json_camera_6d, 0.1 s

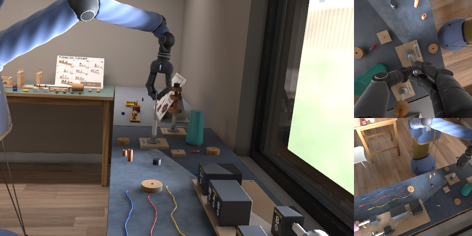R -93 -104 1726, -17 97 19, -96 -21 20, 0, tips 0 -9 175, 15 9 178, -15 0 174. Base. Camera 529, 7 -97 -22
{"arm": {"position": [-0.093, -0.104, 1.726], "rotation": [-0.233, 0.151, -0.961, -0.957, -0.211, 0.199], "gripper": 0.000, "thumb": [0.000, -0.009, 0.175], "index": [0.015, 0.009, 0.178], "middle": [-0.015, 0.000, 0.174]}, "base": [0.000, 0.000, 0.000]}

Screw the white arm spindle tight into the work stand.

{"arm": {"position": [-0.091, -0.106, 1.725], "rotation": [-0.599, 0.085, -0.796, -0.781, -0.281, 0.558], "gripper": 0.000, "thumb": [0.000, 0.015, 0.161], "index": [0.015, -0.014, 0.165], "middle": [-0.015, -0.012, 0.167]}, "base": [0.000, 0.000, 0.001]}
